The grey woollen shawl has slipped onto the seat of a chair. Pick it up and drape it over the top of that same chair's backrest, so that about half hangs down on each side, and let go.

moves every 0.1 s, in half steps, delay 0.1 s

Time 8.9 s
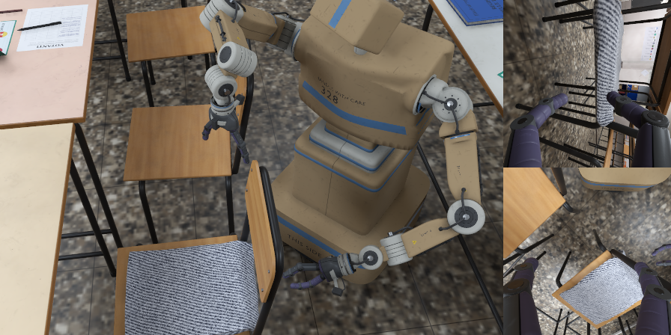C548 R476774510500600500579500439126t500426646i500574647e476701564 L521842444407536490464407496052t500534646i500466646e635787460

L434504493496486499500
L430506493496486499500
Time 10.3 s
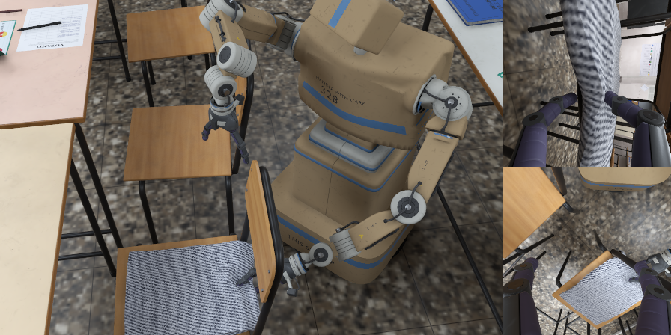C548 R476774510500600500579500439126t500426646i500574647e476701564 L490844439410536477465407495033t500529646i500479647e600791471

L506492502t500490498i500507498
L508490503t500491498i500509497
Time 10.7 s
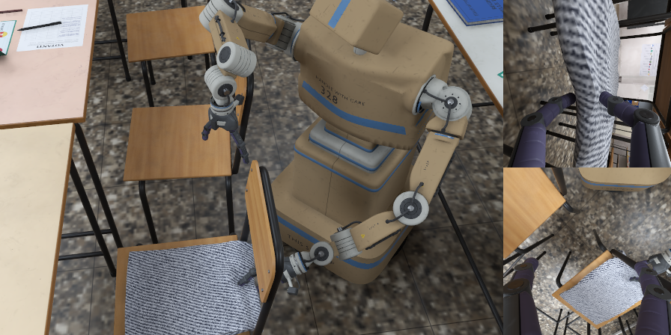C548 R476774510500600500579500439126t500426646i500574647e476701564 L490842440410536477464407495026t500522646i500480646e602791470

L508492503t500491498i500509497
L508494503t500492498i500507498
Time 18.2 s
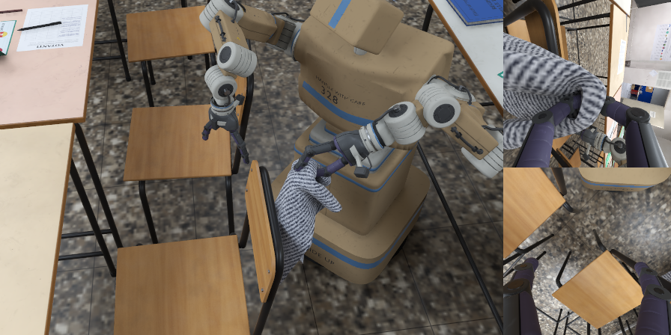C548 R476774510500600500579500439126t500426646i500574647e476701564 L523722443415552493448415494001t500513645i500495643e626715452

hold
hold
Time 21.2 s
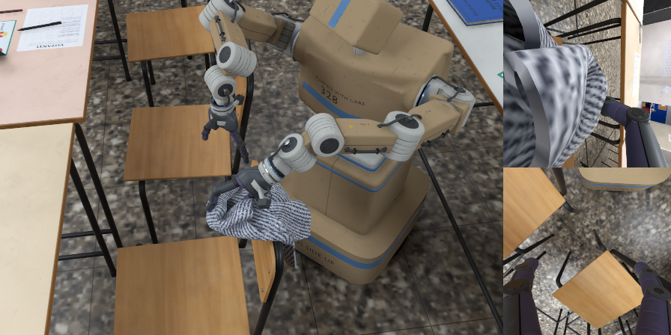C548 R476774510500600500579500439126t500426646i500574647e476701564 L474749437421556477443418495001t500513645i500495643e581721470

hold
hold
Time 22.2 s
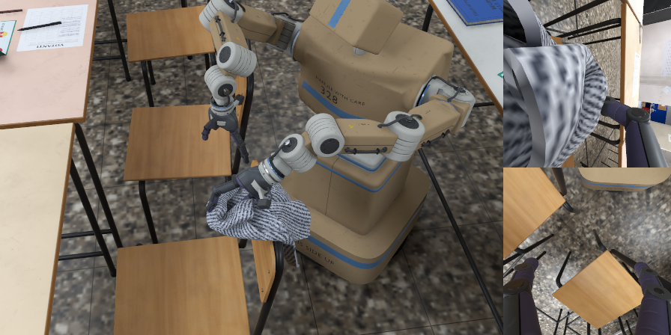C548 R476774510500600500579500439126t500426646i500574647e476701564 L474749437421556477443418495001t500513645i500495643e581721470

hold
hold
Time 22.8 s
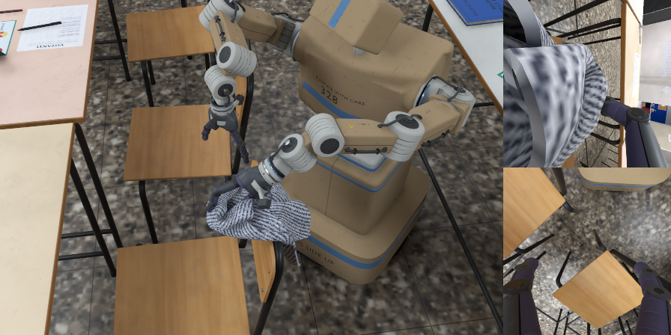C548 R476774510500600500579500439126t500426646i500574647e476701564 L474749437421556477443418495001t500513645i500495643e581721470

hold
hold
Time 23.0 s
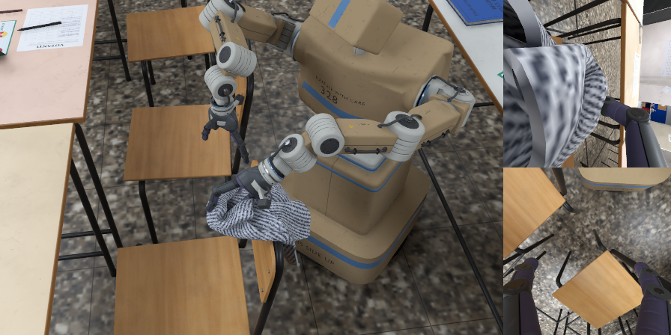C548 R476774510500600500579500439126t500426646i500574647e476701564 L474749437421556477443418495001t500513645i500495643e581721470

hold
hold
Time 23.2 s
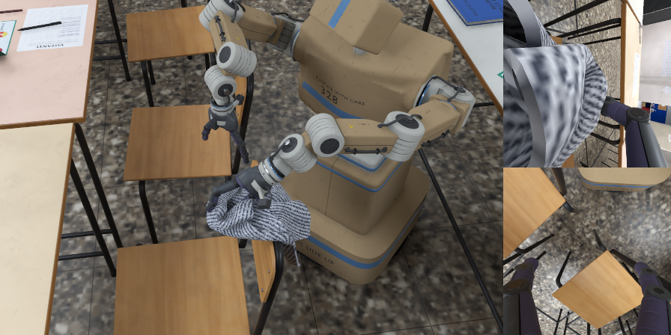C548 R476774510500600500579500439126t500426646i500574647e476701564 L474749437421556477443418495001t500513645i500495643e581721470

hold
hold
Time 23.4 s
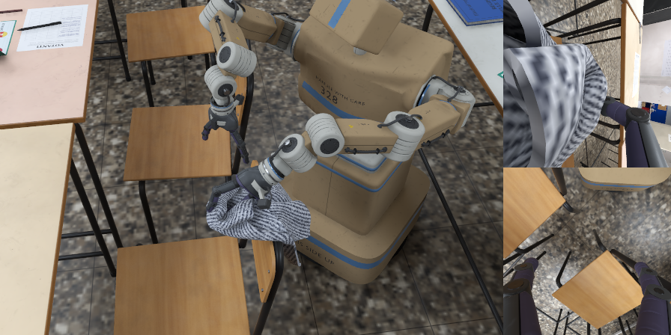C548 R476774510500600500579500439126t500426646i500574647e476701564 L474749437421556477443418495001t500513645i500495643e581721470

hold
hold
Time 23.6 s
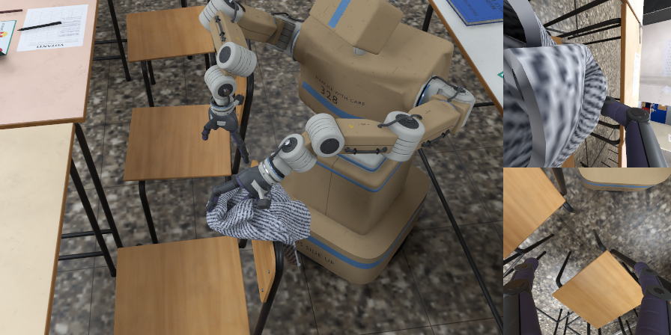C548 R476774510500600500579500439126t500426646i500574647e476701564 L474749437421556477443418495001t500513645i500495643e581721470

hold
Lt500478489i500524486
Lt500488494i500512494
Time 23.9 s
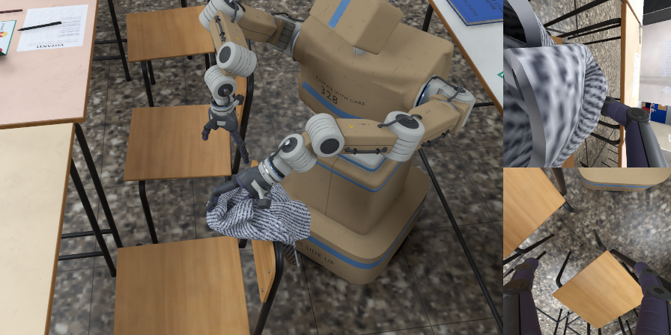C548 R476774510500600500579500439126t500426646i500574647e476701564 L474749437421556477443418495001t500513645i500495643e581721470

Lt500503499i500492501
Lt500512501i500481504
Lt500513501i500478505
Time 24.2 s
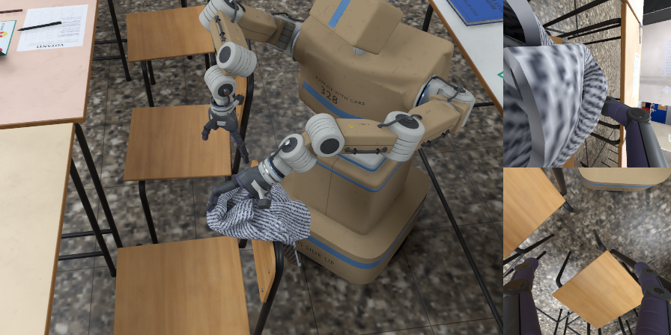C548 R476774510500600500579500439126t500426646i500574647e476701564 L474749437421556477443418495004t500514645i500494642e581721470

Li500481503
Lt500503500i500493501
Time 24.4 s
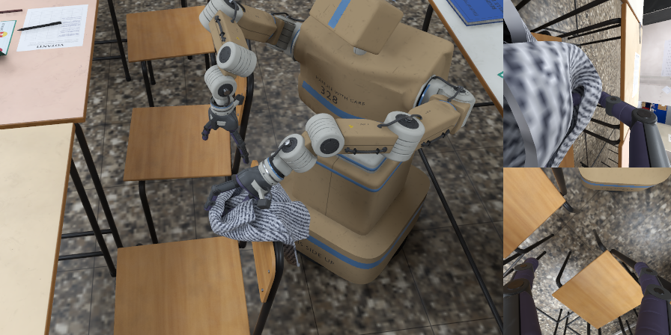C548 R476774510500600500579500439126t500426646i500574647e476701564 L474749437421556477443418495026t500523646i500480646e581721470

Li500499500
L505496503t500508500i500494500
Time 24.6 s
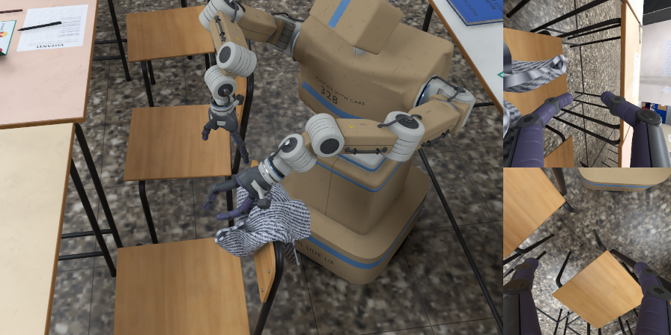C548 R476774510500600500579500439126t500426646i500574647e476701564 L474749437421556477443418496038t500527646i500472647e581721470

L505488503t500509500i500492500
L503474502499500502500
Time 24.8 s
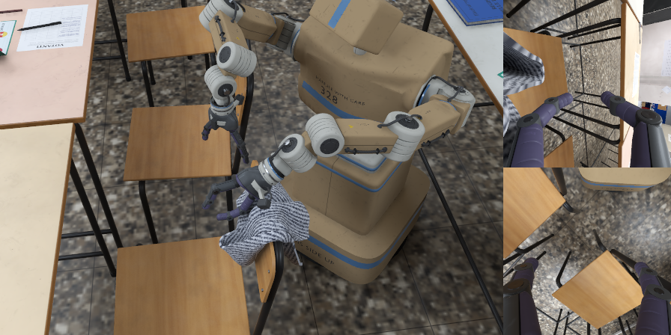C548 R476774510500600500579500439126t500426646i500574647e476701564 L474749437421556477443418495039t500528646i500472647e581721469

L503460502499500504500
L505450503498500506500
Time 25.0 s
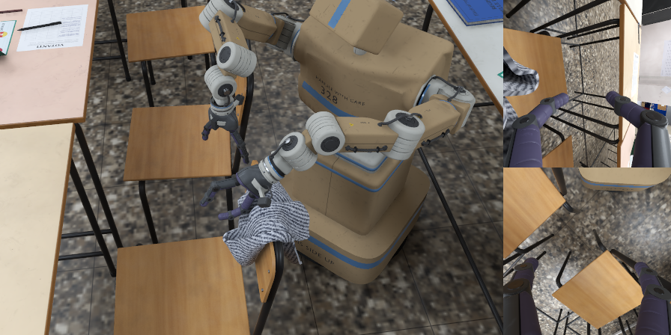C548 R476774510500600500579500439126t500426646i500574647e476701564 L474747437420556477444418496051t500534646i500466647e581720470

L509440504498500506500
L511436505498500506500
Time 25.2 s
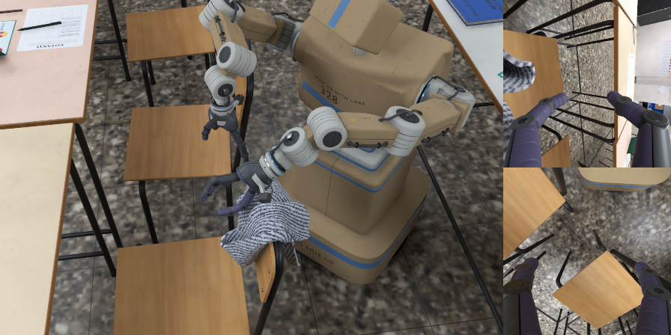C548 R476774510500600500579500439126t500426646i500574647e476701564 L474742437419554477445416496053t500535646i500465647e581718471

L514438505498498506500
L515448503498498506500
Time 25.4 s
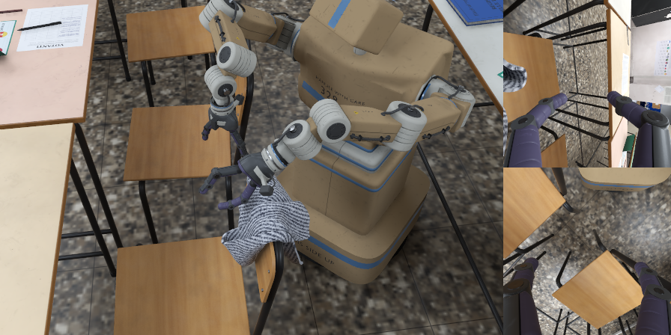C548 R476774510500600500579500439126t500426646i500574647e476701564 L475736437418552476447415496053t500535646i500465647e581715473

L515456503
L512466504498500503500
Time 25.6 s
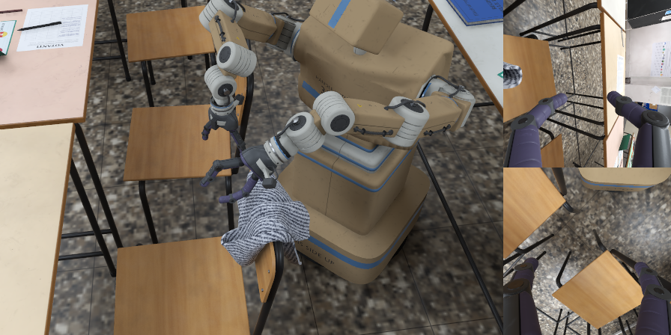C548 R476774510500600500579500439126t500426646i500574647e476701564 L476730437417550475449414497053t500535646i500465647e582712473

L509480504
hold
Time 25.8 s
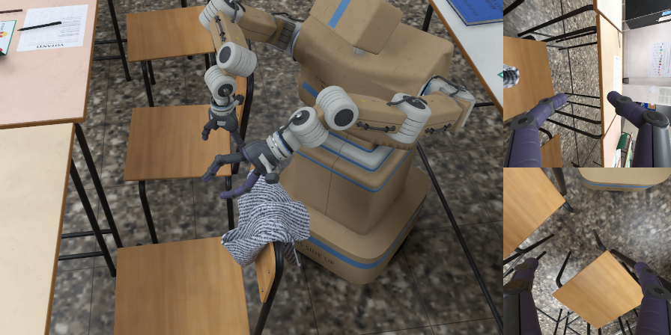C548 R476774510500600500579500439126t500426646i500574647e476701564 L477727437417549475450414497053t500535646i500465647e583711474

hold
hold
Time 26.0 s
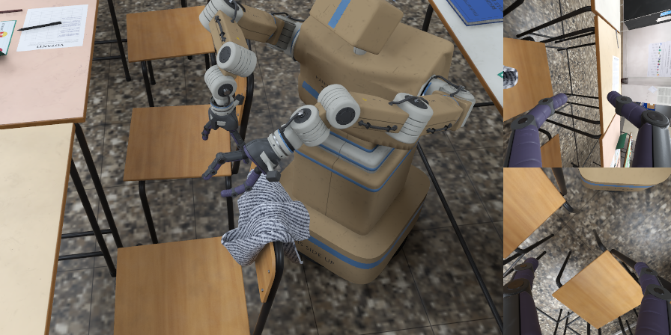C548 R476774510500600500579500439126t500426646i500574647e476701564 L477726437417549475450413497053t500535646i500465647e584710473

hold
hold
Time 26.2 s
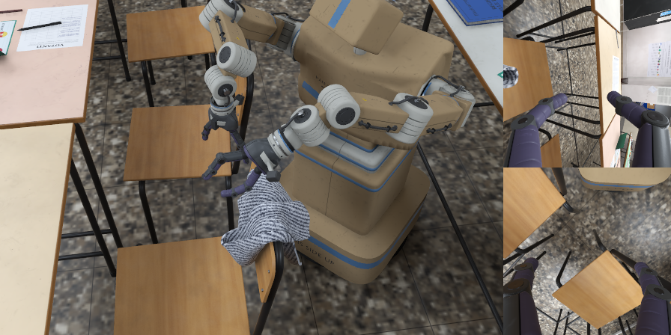C548 R476774510500600500579500439126t500426646i500574647e476701564 L477726437417549475450413497053t500535646i500465647e584710473

hold
L517484504
L531466507501500503500
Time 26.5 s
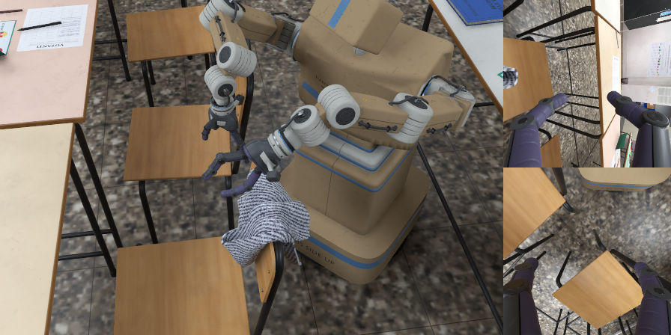C548 R476774510500600500579500439126t500426646i500574647e476701564 L477726437417549475450414497053t500535646i500465647e584711473

L546446507
L552440509
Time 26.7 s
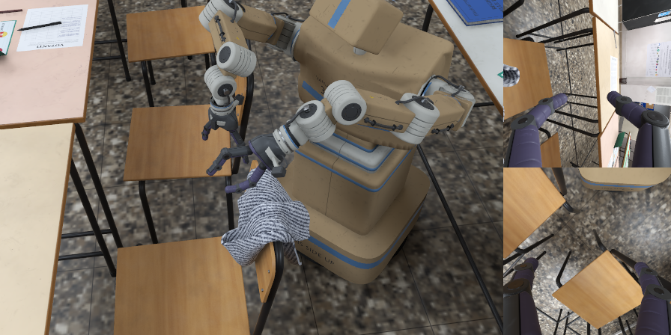C548 R476774510500600500579500439126t500426646i500574647e476701564 L481722438416548475451413497053t500535646i500465647e586709472

L556432510499500502500
L554436510501500503500
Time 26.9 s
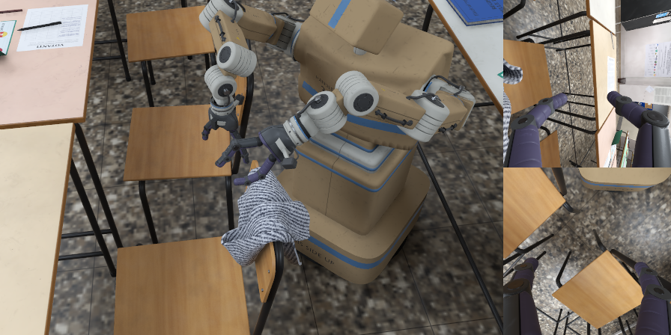C548 R476774510500600500579500439126t500426646i500574647e476701564 L486715438416548475451413497053t500535646i500465647e591706470

L545448509
L533462508
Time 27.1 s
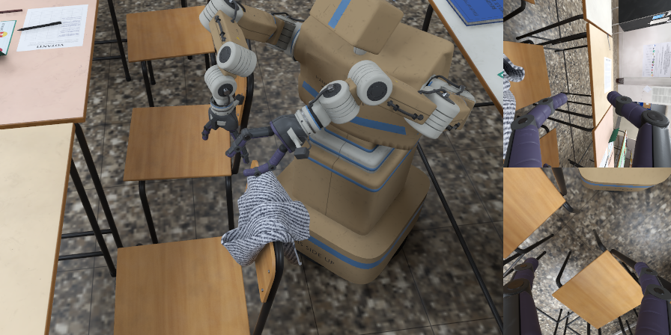C548 R476774510500600500579500439126t500426646i500574647e476701564 L491709439415547475452412497053t500535646i500465647e595703470

L519476504
hold
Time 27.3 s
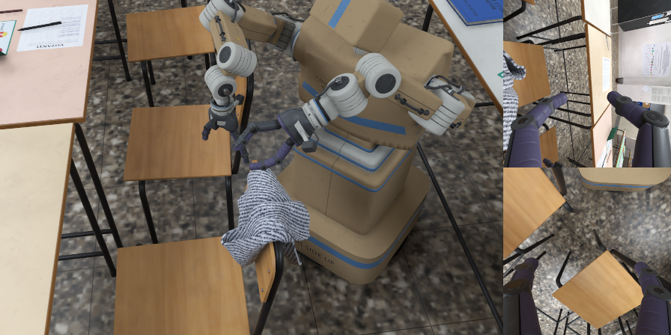C548 R476774510500600500579500439126t500426646i500574647e476701564 L494705440415547475452412497053t500535646i500465647e597701470

hold
hold
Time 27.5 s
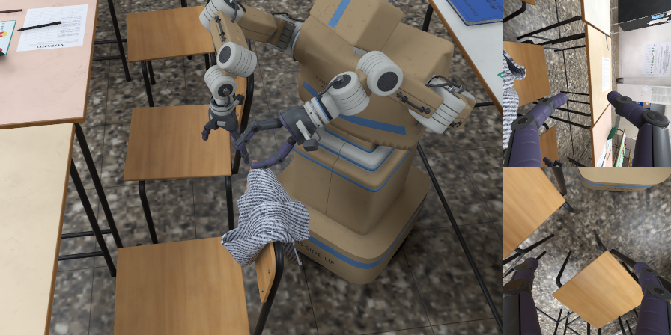C548 R476774510500600500579500439126t500426646i500574647e476701564 L494705439415547475452412497053t500535646i500465647e597700471

hold
hold
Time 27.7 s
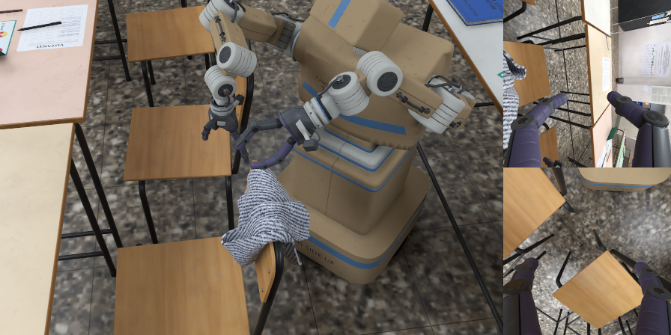C548 R476774510500600500579500439126t500426646i500574647e476701564 L494705439415547475452412497053t500535646i500465647e597700471

hold
hold
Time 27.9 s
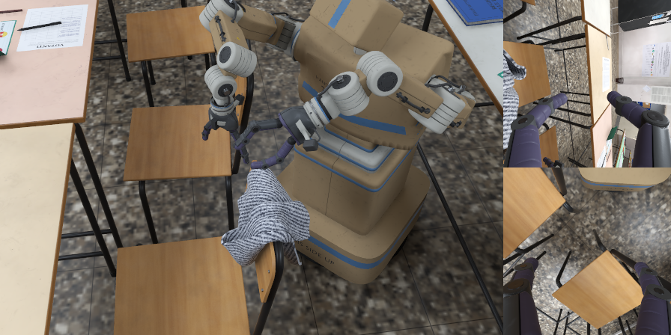C548 R476774510500600500579500439126t500426646i500574647e476701564 L494705439415547475452412497053t500535646i500465647e597700471

hold
hold
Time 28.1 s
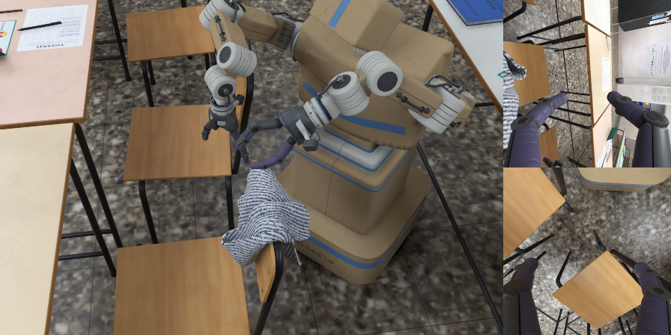C548 R476774510500600500579500439126t500426646i500574647e476701564 L494705439415547475452412497053t500535646i500465647e597700471

done
